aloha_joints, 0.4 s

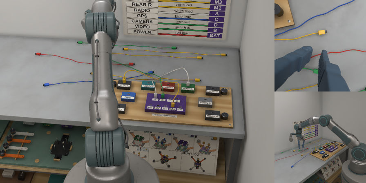R joints 11 48 64 9 77 38, 683 -91 853, -11 18 -98, 78 62 2, 19. Torso joints 27. Base. Camera -881 94 1964, 74 -17 -65, -24 -97 -3
[0.196, 0.832, 1.109, 0.156, 1.346, 0.659, 0.22, 0.027, 0.000, 0.000, 0.000]

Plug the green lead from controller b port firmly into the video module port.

[0.266, 0.832, 1.135, 0.330, 1.330, 0.944, 0.26, 0.027, 0.000, 0.000, 0.000]
